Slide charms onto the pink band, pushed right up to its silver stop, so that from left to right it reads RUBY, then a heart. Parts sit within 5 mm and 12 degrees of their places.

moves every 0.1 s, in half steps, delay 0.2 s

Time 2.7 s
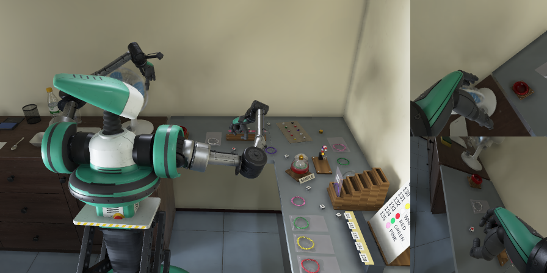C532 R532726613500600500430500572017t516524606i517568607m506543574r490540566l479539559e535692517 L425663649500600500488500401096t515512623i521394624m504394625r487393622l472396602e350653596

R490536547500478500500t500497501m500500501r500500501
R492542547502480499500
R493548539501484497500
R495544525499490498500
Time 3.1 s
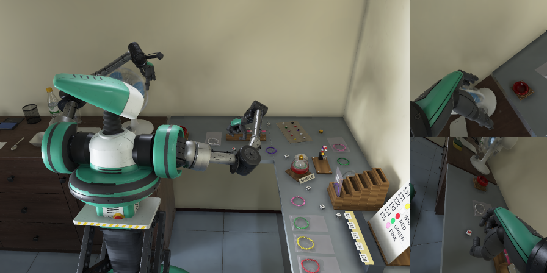C532 R530733622499600500420500560017t517525606i517569607m506544574r490540566l478539560e530699531 L425663650500600500488500401096t515512623i521394624m504394625r487393622l472396602e350653596

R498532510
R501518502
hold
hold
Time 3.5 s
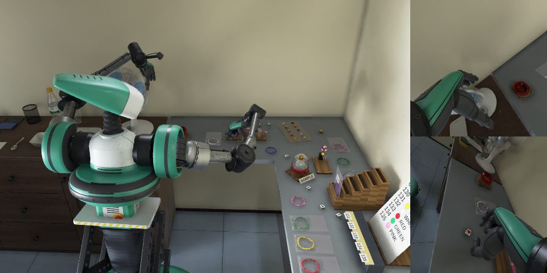C532 R530742627500600499416500555017t517525606i517569607m506543574r490540566l478539560e526702539 L425663650500600500488500401096t515512623i521394624m504394625r487393622l472396602e350653596

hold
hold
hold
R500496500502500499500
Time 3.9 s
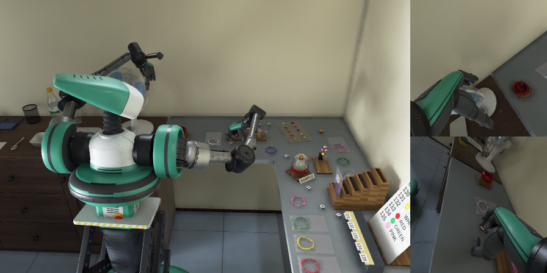C532 R530742627500600500416500555017t517525606i517569607m506543574r490540566l478539560e526703539 L425663650500600500488500401096t515512623i521394624m504394625r487393622l472396602e350653596

R497484504505500497500
R495470507511500495500
R488470521522502487500
R483480538530502480500
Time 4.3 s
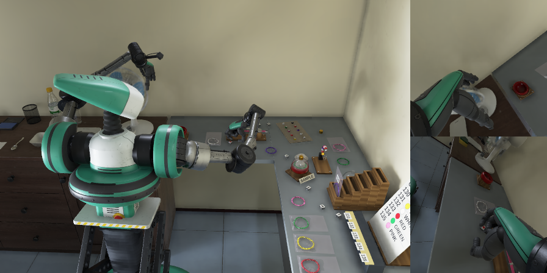C532 R529740627502600502416500555017t517525606i517569607m506543574r490540566l478539560e526702539 L425663650500600500488500401096t515512623i521394624m504394625r487393622l472396602e350653596

R479498548530502480500
R480514550525502483500
R486524534515500490500
R495524512
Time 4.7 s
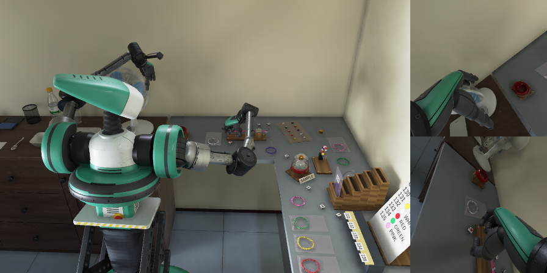C532 R526737636515597522417500556017t517525606i517569607m506543574r490540566l478539560e527703536 L425663649500600500488500401096t515512623i521394624m504394625r487393622l472396602e350653596

R500514500
hold
hold
hold
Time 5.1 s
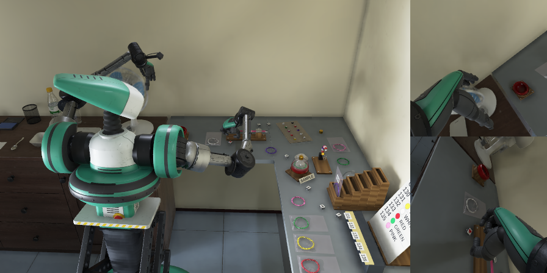C532 R525741639517595526417500555017t517525606i517569607m506543574r490540566l478539560e526706536 L425663650500600500488500401096t515512623i521394624m504394625r487393622l472396602e350653596

R498506505500502500500
R496514511500504500500
R495526512500504500500
R495532512500504500500
R496534506
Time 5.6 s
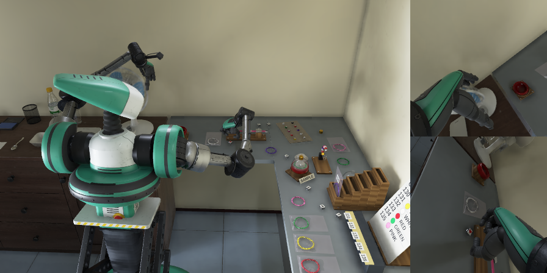C532 R525743640518595525418500557017t517525606i517569607m506543574r490540566l478539560e525707537 L425663650500600500488500401096t515512623i521394624m504394625r487393622l472396602e350653596

R500532504
R500530500
R498524501
R500518500
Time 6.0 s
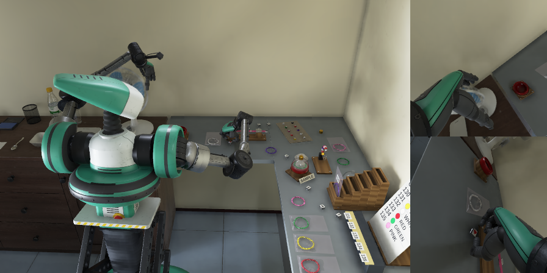C532 R525750642518595525419500558017t517525606i517569607m506543574r490540566l478539560e523709538 L425663650500600500488500401096t515512623i521394624m504394625r487393622l472396602e350653596

R500510500
R499504498
hold
hold
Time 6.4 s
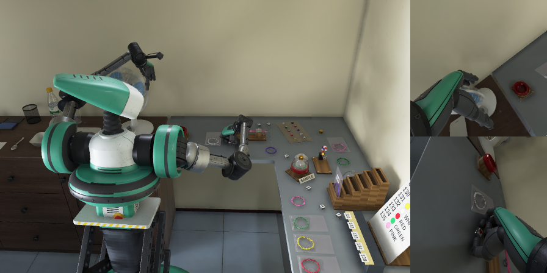C532 R525754642518595525419500558017t517525606i517569607m506543574r490540566l478539560e522710538 L425663650500600500488500401096t515512623i521394624m504394625r487393622l472396602e350653596

R500502500i500500501
Rt500503500i500498501
Rt501505500i501496501
Ri501495501
Ri501495500
Rt500502500i500495500
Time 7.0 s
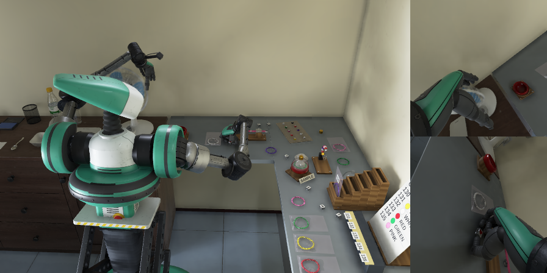C532 R524754642518595525419500558014t517527606i517568608m506543574r490540566l478539560e522710538 L424663650500600500488500401096t515512623i521394624m504394625r487393622l472396602e350653596

Ri500495500
Rt500502500
Rt500503500i500496501
Rt500500499i500500501
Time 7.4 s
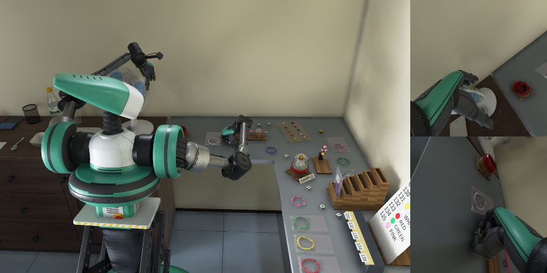C532 R524754642518595525419500558007t517530606i518562607m506543574r490540566l478539560e522710538 L424663650500600500488500401096t515512623i521394624m504394625r487393622l472396602e350653596

Rt500501499i500498499m500500499r500500499l500500499
R502500499t501502498i501497498m500500497r500500497l501500497
R502486499
R502464499500504500500t500503499i500496499m500500497r500500497e512484496
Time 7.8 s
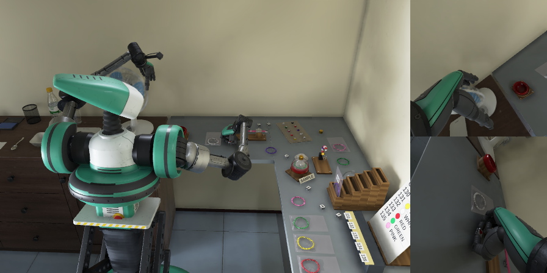C532 R524754642518595525419500558006t517531606i518561608m506543574r490540566l478539560e522710538 L424663649500600500488500401096t515512623i521394624m504394625r487393622l472396602e350653596

R501442502500520500500t500501500i500497500m500500497r500500497l500500498e517478489
R499434503500538500500m500500497l500500498e519478484
R500438504500552500500r500501498l500501498
R503448510500562500500m500501499
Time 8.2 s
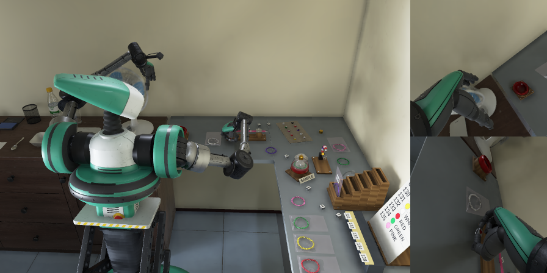C532 R525748642520595524422500563005t518532606i518560608m506543570r490540562l479539557e524708537 L425663650500600500488500401096t515512623i521394624m504394625r487393622l472396602e350653596

R505456515501566502500
R509462522501568502500
R513472531500566500500
R520482539500562500500
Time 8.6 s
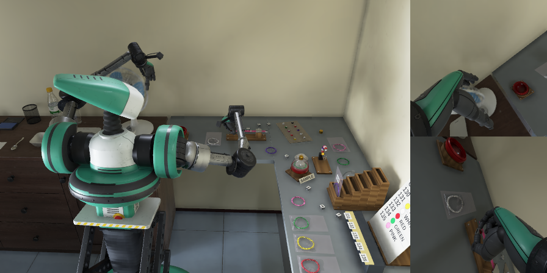C532 R526736644528595514455500589005t518532607i518560608m506544568r490541560l479540555e527705535 L425663650500600500488500401096t515512623i521394624m504394625r487393622l472396602e350653596

R522496543500550500500
R521508541500536500500i501497498
R514516529500522500500t500502499i501496498m500500499r500501499l500500499
R507518514502510499500t500504499i501495498r500501498
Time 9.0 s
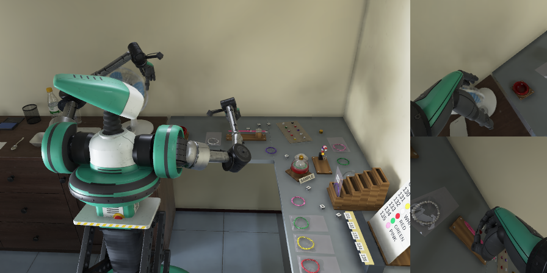C532 R529732651530595501496500600005t518532607i518560608m506544568r490541560l479540555e522705546 L425663650500600500488500401096t515512623i521394624m504394625r487393622l472396602e350653596

R502512504m500500498
Rt499502499i500497499m500500499
Rm500500501r500500501
Rl500500501
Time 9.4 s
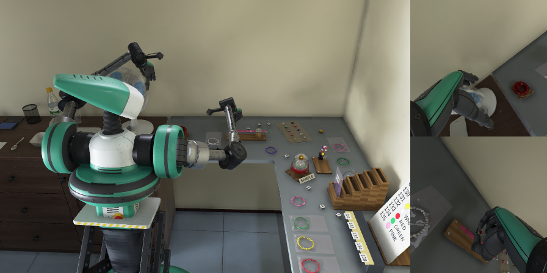C532 R532735655531595499506499600005t518532607i518560608m506544567r490542559l478540554e519706550 L425663650500600500488500401096t515512623i521394624m504394625r487393622l472396602e350653596

hold
R491502500
R480504501499496498500
R470506502501494497500
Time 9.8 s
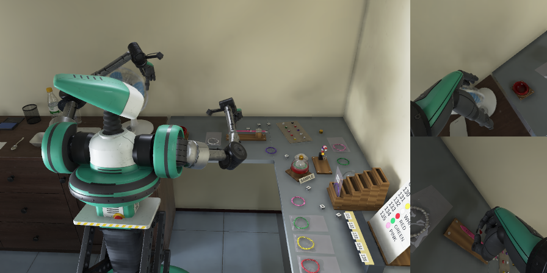C532 R531736655531595499506499600005t517532607i518560608m506544567r490542560l478540554e519706550 L425663650500600500488500401096t515512623i521394624m504394625r487393622l472396602e350653596

R463508503503494496500
R461512502
R463516503500498500500
R468520503
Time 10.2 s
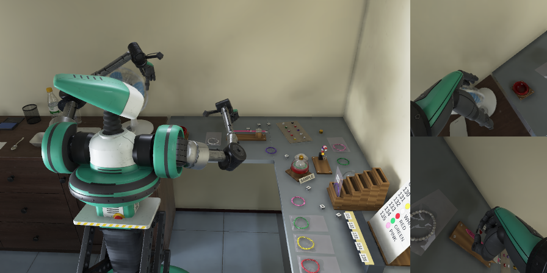C532 R526737655532595500503499600005t517532607i518560608m506544567r490542560l478540555e518708550 L425663650500600500488500401096t515512623i521394624m504394625r487393622l472396602e350653596

R474524502
R487520500
R497514499
R504506500
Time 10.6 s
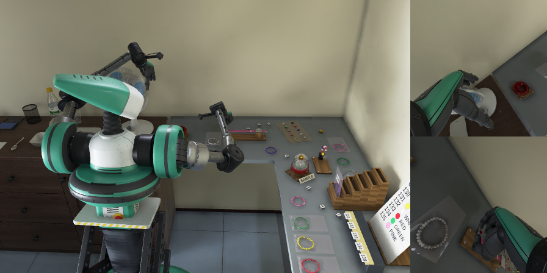C532 R519741656532595501502499600005t517532607i518560608m506544567r490542560l478540555e516710550 L425663650500600500488500401096t515512623i521394624m504394625r487393622l472396602e350653596

R506504499
R508500498
R508500498
R506500499
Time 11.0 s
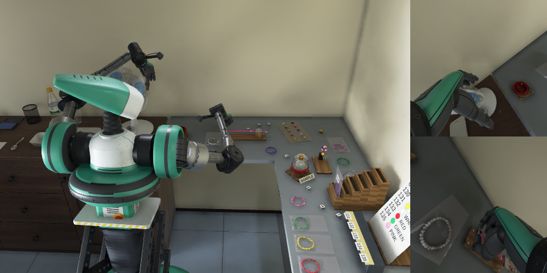C532 R519743656532595501502499600005t517532607i518560608m506544567r490542560l478540555e516711550 L425663650500600500488500401096t515512623i521394624m504394625r487393622l472396602e350653596

R504500500
R504500500
hold
R504500498
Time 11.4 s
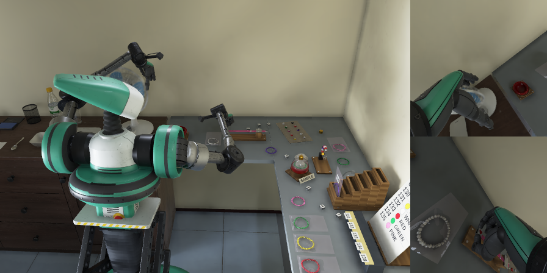C532 R521744656532595501502499600005t517532607i518560608m506544567r490542560l478540555e516711549 L425663650500600500488500401096t515512623i521394624m504394625r487393622l472396602e350653596

R504498498
hold
hold
hold
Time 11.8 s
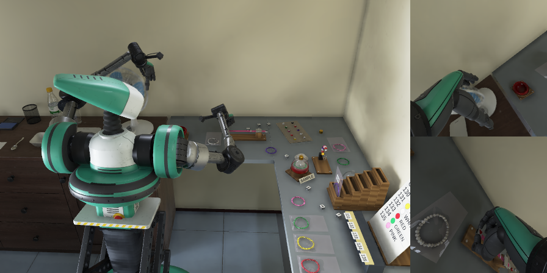C532 R521744656532595501502499600005t517532607i518560608m506544567r490542560l478540555e516710549 L425663650500600500488500401096t515512623i521394624m504394625r487393622l472396602e350653596

R508500498
R517500498502502499500
R526500498
R534498496
R545498495501500502500
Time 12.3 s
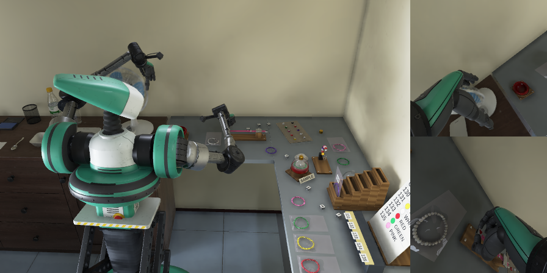C532 R523744656533595501503498600005t517532607i518560608m506544567r490542560l478540555e517710549 L425663650500600500488500401096t515512623i521394624m504394625r487393622l472396602e350653596

R552500496
R555500497
R555498497
R554498495
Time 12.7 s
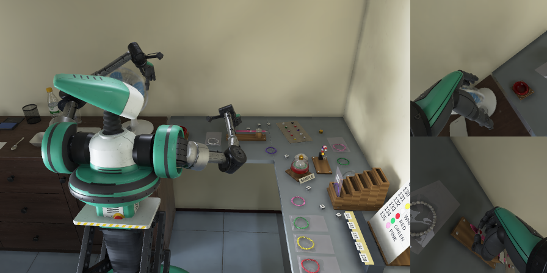C532 R532744655532595501503498600005t517532607i518560608m506544567r490542560l478540555e518709547 L425663650500600500488500401096t515512623i521394624m504394625r487393622l472396602e350653596

R552498496
R546498497
R538498499
R527498500
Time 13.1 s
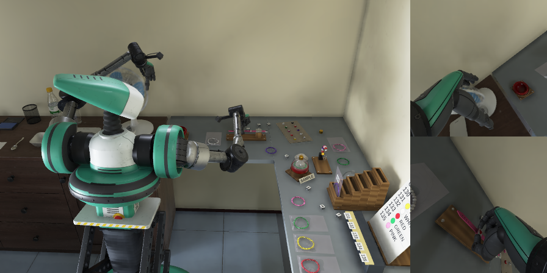C532 R544744654532595501503498600005t517532607i518560608m506544567r490542560l478540555e520707547 L425663650500600500488500401096t515512623i521394624m504394625r487393622l472396602e350653596

R518500500
R512500501
R507498501t501503498i501496498
hold
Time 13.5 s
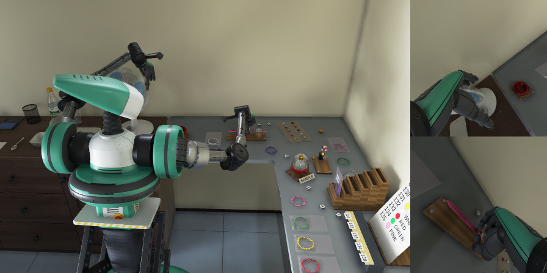C532 R550744654532595501503498600005t517532607i518560608m506544567r490542560l478540555e520706547 L425663649500600500488500401096t515512623i521394624m504394625r487393622l472396602e350653596

Rm500500499r500500499l501500499
Rt500504498i501496498m500500498
Rr499500498l500501498
Rt499503499i500497499r500500499
Rt500501500i500499500m500500501l500500501
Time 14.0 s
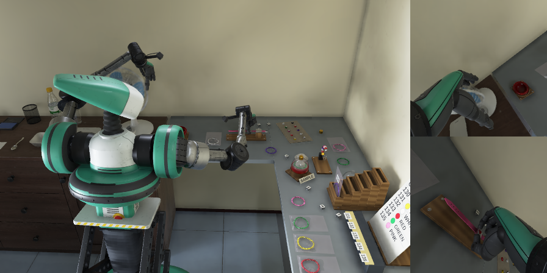C532 R551743654532595501503498600005t518532607i519559608m506544566r490542559l479540554e520705547 L424663650500600500488500401096t515512623i521394624m504394625r487393622l472396602e350653596

Rt500499500i500501500r500500501
Rt500498500r500500501
Rt500498500i500502500
Rt500497500i500503500
Rt499495500i499507500m500500501r500500501
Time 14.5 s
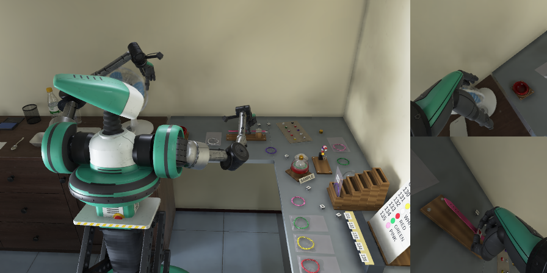C532 R551743654532595501503497600007t519530607i519560608m506544567r490542559l478541554e520705547 L425663650500600500488500401096t515512623i521394624m504394625r487393622l472396602e350653596

Rt499494501i499507500m500499504r500500502l500499502
Rt499497499m500500505l500499504
Rm500500505r500500502
R499498498i499501500m500500504r500500502l501499503
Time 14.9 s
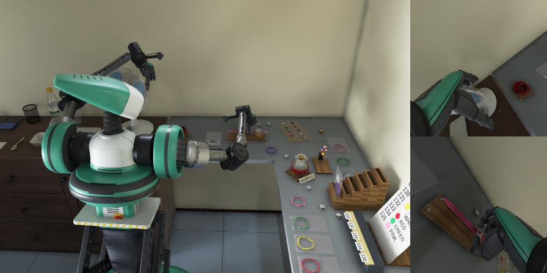C532 R551743654532595501503497600015t518525608i518567608m506544568r490542560l478540555e520705548 L425663650500600500488500401096t515512623i521394624m504394625r487393622l472396602e350653596

R499484498l501500502
R497466495r500500502
R486448480
R470440463499502503500r500500502
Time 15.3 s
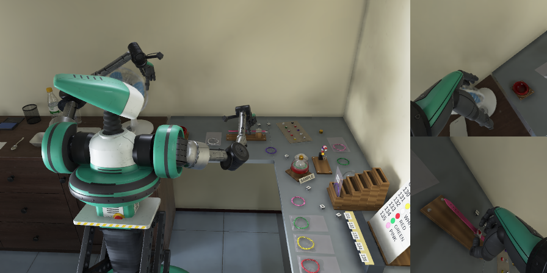C532 R551742654532595501503498600017t518524607i517569608m506543574r490542563l479539559e521705547 L425663650500600500488500401096t515512623i521394624m504394625r487393622l472396602e350653596

R458440447500506504500r500499501e530484453
R447446435499508507500
R440450425498510510500r500499501
R436450420498514514500
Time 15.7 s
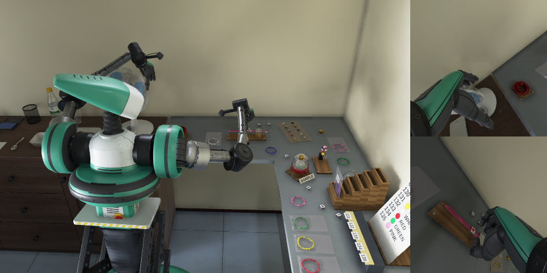C532 R545731647531595501505497600017t517524606i517569608m506543574r490541565l479539560e525703541 L425663650500600500488500401096t515512623i521394624m504394625r487393622l472396602e350653596

R433446415500516518500
R431444412501518520500
R431444412499520521500
R429446412499522521500
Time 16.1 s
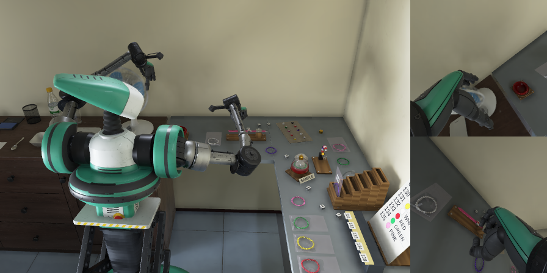C532 R531720631523597500514497599017t517524606i517569608m506543574r490540566l479539560e531698528 L425663650500600500488500401096t515512623i521394624m504394625r487393622l472396602e350653596

R429446412501520520500
R429446412502516517500e503498465
R433448415500512513500
R438452421499510512500
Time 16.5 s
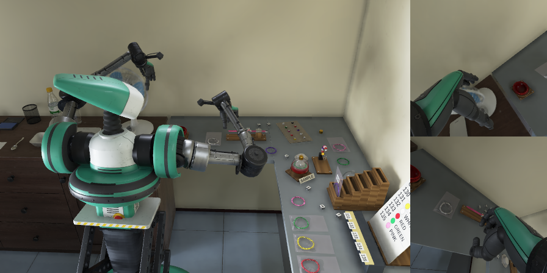C532 R516708613509600499529498596017t517524606i517569608m506543574r490540566l479539560e535690516 L425663650500600500488500401096t515512623i521394624m504394625r487393622l472396602e350653596

R447460435499506507500
R457466445500504504500e501490497
R470476462e505478493
R481486476e505478493
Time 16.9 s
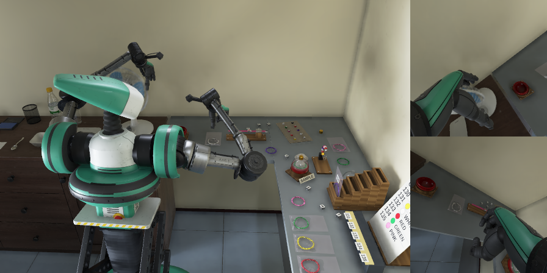C532 R503697598502600501536499593017t517524606i517569608m506543574r490540566l479539560e534694515 L424663650500600500488500401096t515512623i521394624m504394625r487393622l472396602e350653596

R492494488
R498496496498502501500
hold
hold
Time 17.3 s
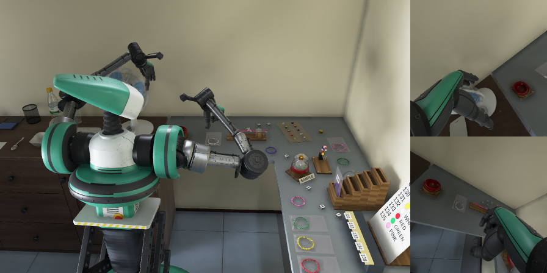C532 R498694592501600501536499593017t517524606i517569608m506543574r490540566l479539560e535691513 L424663650500600500488500401096t515512623i521394624m504394625r487393622l472396602e350653596

L499498498
R499488498e498496501 L501486497e507504501
R498470496e496482500 L500468496502500499500e518502500
R498452496503500501500e496460496 L500452496e521490494
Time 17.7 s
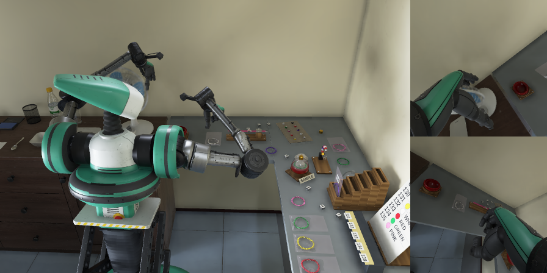C532 R498694592500600500537500593017t517524606i517569608m506543574r490540566l479539560e535690513 L425663649500600500488500401096t515512623i521394624m504394625r487393622l472396602e350653596

R498444496e499446494 L500446496e525480492
R499444498e500442496 L501446497e529478490
R501450502e500444496 L501450502e526476489
R500458504e499450494 L499460503e521476489
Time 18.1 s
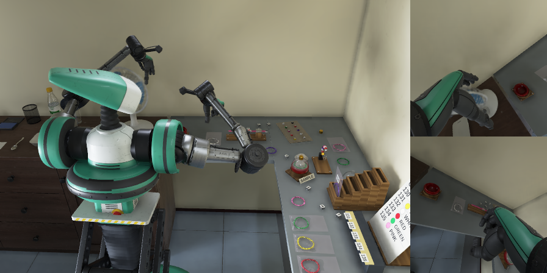C532 R498685591500600501537499593017t517524606i517569608m506543574r490540566l479539560e535683513 L424654649501600501488501401096t515512623i521394624m504394625r487393622l472396602e355651595

R499462503e497454495 L499466503e520478490
R501468502e496464496 L501472502e519484488
R500486500498498501500e495482498 L501488502e519500493
Re496498502 L501500502498500501500e515508495
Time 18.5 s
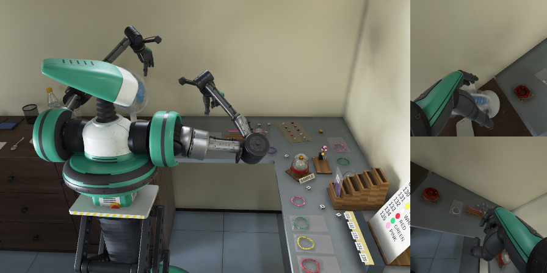C532 R498675592500600501537499593017t517524606i517569608m506543574r490540566l479539560e535671512 L424644649501600501488501401096t515512623i521394624m504394625r487393622l472396602e359646593

R499504503
hold
R500496500
hold
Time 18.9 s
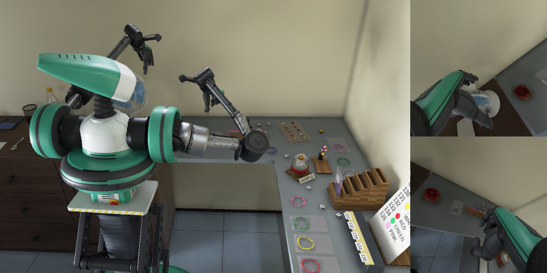C532 R498674592499600500537501593017t517524606i517569608m506543574r490540566l479539560e534669511 L425643649501600500488500401096t515512623i521394624m504394625r487393622l472396602e362646592

B501499497
B502497491
B504494483
B506492475
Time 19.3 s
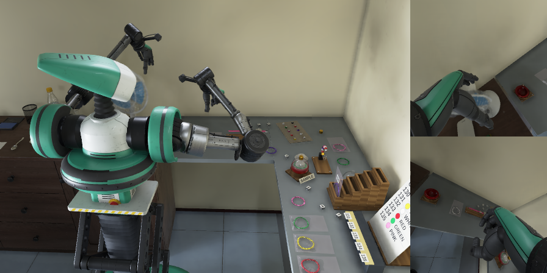C532 R498673591500600500537500593017t517524606i517569608m506543574r490540566l479539560e534669511 L425643649501600500488500401096t515512623i521394624m504394625r487393622l472396602e363646592

B509489466
B510486458
B512484451
B513482445
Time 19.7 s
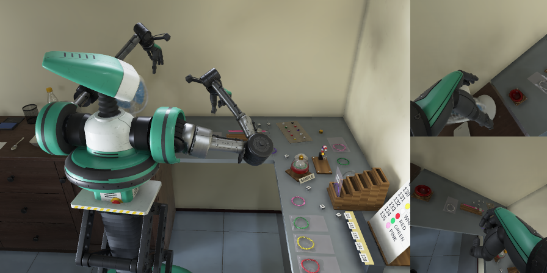C532 R507673587500600500543500590017t517524606i517569608m506543574r490540566l479539560e538669504 L438643650501600500481500402096t515512623i521394624m504394625r487393622l472396602e372646597

B515479439
B516477433
B517476428
B518474423
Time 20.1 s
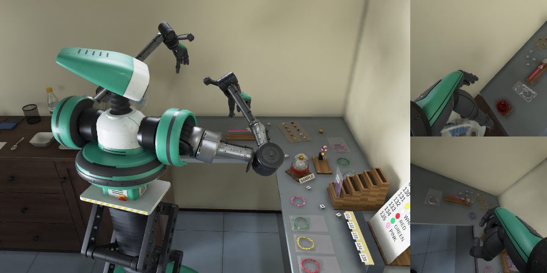C532 R528673574500600500557500582017t517524606i517569608m506543574r490540566l479539560e545669488 L470643648501600500466500406096t515512623i521394624m504394625r487393622l472396602e396646606

B519473420
B519472418
B519471416
B519471415
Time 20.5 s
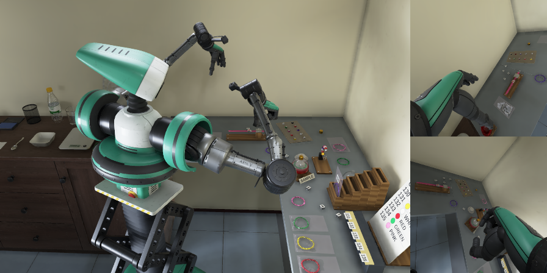C532 R552673552500600500574500567017t517524606i517569608m506543574r490540566l479539560e550669464 L512643636500600499446500416096t515512623i521394624m504394625r487393622l472396602e431646612

B520471415
B520471416
B519472417
B518473420
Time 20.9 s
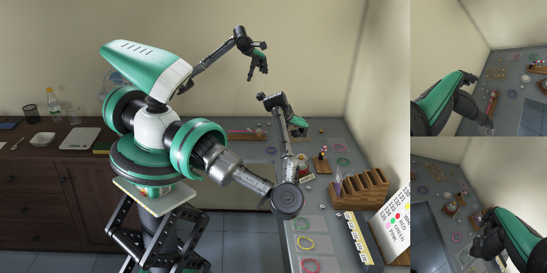C532 R573673520500600500588500547017t517524606i517569608m506543574r490540566l479539560e548669436 L555643612500600499426500432096t515512623i521394624m504394625r487393622l472396602e470646608

B518474423
B517475427
B516477432
B515479438
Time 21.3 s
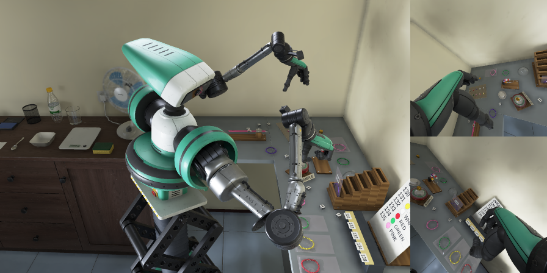C532 R585673486500600500597500525017t517524606i517569608m506543574r490540566l479539560e541669410 L589643579500600499413500452096t515512623i521394624m504394625r487393622l472396602e506646596

B514482444
B512484450
B510486457
B509488465
